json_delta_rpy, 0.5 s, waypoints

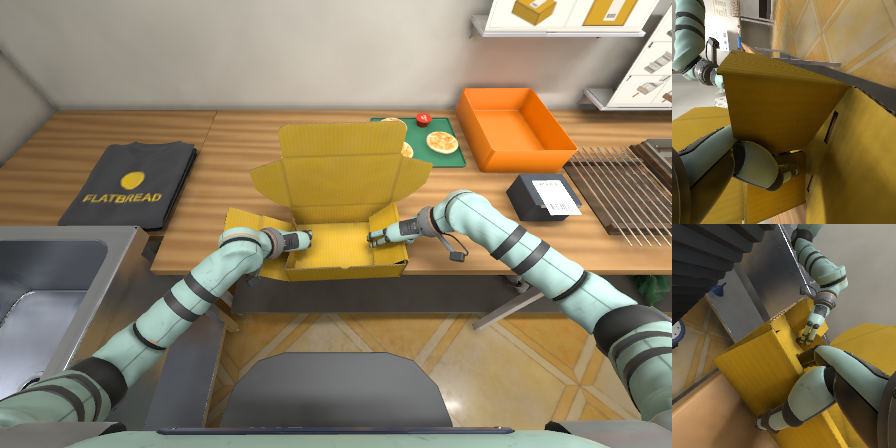R 431 -133 856, 24 11 -96, -5 99 11, 65, tips 13 5 106, 18 82 106, 3 84 106. L 454 91 847, 66 8 -75, -11 99 0, 0, tips 15 -34 103, 18 -43 106, 3 -41 104. Base. Head 0 52. Camera 97 -2 1426, 57 0 -82, 0 -100 0

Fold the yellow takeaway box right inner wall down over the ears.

{"right": {"position": {"x": 3.1, "y": -6.0, "z": -2.6}, "rotation": {"roll": -5.7, "pitch": -1.0, "yaw": 0.2}, "grip": 0.80, "thumb": {"thumb_x": -0.3, "thumb_y": -0.4, "thumb_z": 0.0}, "index": {"index_x": 0.1, "index_y": -1.0, "index_z": 0.5}, "middle": {"middle_x": 0.0, "middle_y": 0.4, "middle_z": 0.0}}, "left": {"position": {"x": -0.7, "y": 1.8, "z": -9.3}, "rotation": {"roll": 0.0, "pitch": -2.0, "yaw": -0.2}, "thumb": {"thumb_x": 3.3, "thumb_y": -31.7, "thumb_z": -19.8}, "index": {"index_x": -3.5, "index_y": 25.6, "index_z": -14.8}, "middle": {"middle_x": 1.7, "middle_y": 10.2, "middle_z": -6.6}}, "base": {"forward": -0.4, "left": 0.0, "turn_left": 0.0}}
